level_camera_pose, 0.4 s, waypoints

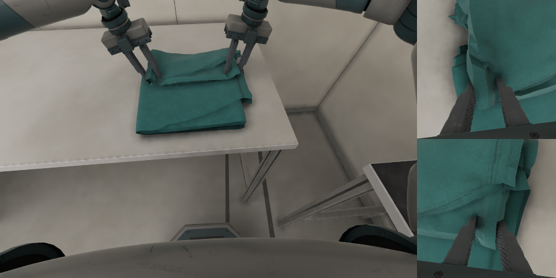R 87 429 569, -21 98 -2, 97 21 10, 35. L -194 426 534, 27 96 2, 96 -27 9, 35. Base. Head -3 57. Camera 493, 0 84 54, 100 0 0
R522607392479598498597521510035 L452607383527596502596473509035 B500500500 E500500

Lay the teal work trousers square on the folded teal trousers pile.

R520608392469595497594532510025 L453607383538592503592462510025 B501500500 E499500
